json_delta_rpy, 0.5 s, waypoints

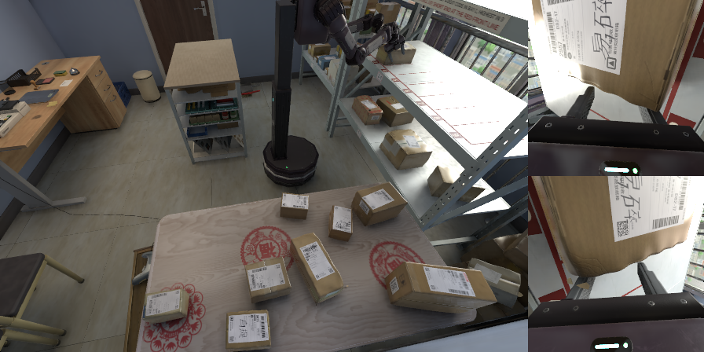R 690 -29 1057, 57 -3 -82, 82 -3 57, 67. L 700 151 1056, 57 -2 -82, -82 3 -57, 67. Base. Camera -451 -1508 1681, 8 66 -75, 99 -15 -2

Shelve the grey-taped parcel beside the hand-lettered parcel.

{"right": {"position": {"x": -63.9, "y": -36.8, "z": 1.6}}, "left": {"position": {"x": -104.0, "y": 18.2, "z": 8.1}}}
